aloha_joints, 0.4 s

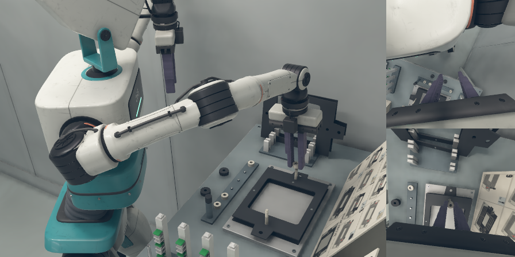R joints 111 -1 -120 59 -60 76 -8, 561 -10 73, 7 -4 -100, 86 -51 8, 19. L joints 145 38 -90 124 -36 94 -93, 225 120 269, 0 0 -100, 0 100 0, 48. Torso joints 353. Base. Camera 348 -1000 828, -5 84 -53, 100 2 -6
[2.523, 0.667, -1.579, 2.158, -0.623, 1.632, -1.623, 0.38, 1.940, -0.023, -2.100, 1.029, -1.045, 1.330, -0.140, 0.15, 0.353, 0.000, 0.000, 0.000]

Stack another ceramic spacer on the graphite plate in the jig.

[2.523, 0.667, -1.579, 2.158, -0.622, 1.632, -1.623, 0.38, 1.880, -0.027, -2.112, 1.013, -1.060, 1.295, -0.145, 0.07, 0.353, 0.000, 0.000, 0.000]
